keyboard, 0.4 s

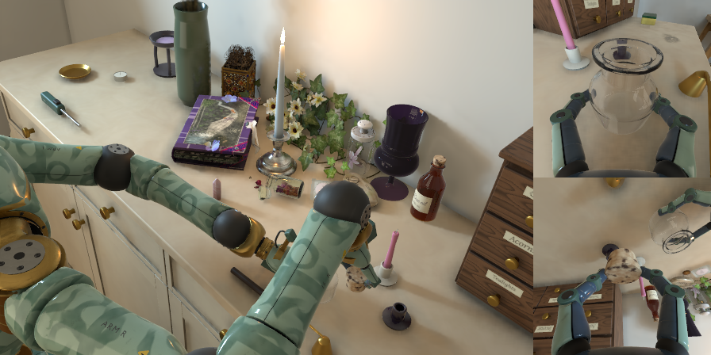R 160 549 496, 30 93 23, -60 0 80, 28, tips 0 -19 96, 0 20 96. L 120 656 576, 87 31 -37, -39 0 -92, 53, tips 0 33 96, 0 -31 97. Camera 1486, 3 61 80, 100 -5 0

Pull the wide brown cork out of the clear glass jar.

R> d5 s9 x14 L> x15 thumb 0 13 6 index 0 -16 10
